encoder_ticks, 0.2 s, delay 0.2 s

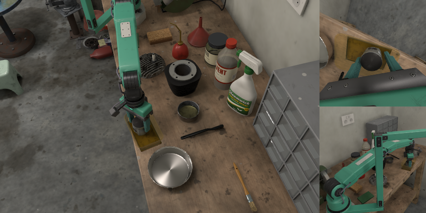R joints 52 72 29 74 45, 427 -547 925, 6 -8 -100, -99 12 -7, 65. Camera 834 -989 1841, -34 48 -81, 86 51 -5
2640,2866,2373,2888,2557,65

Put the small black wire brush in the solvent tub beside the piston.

2619,2807,2376,2921,2626,54
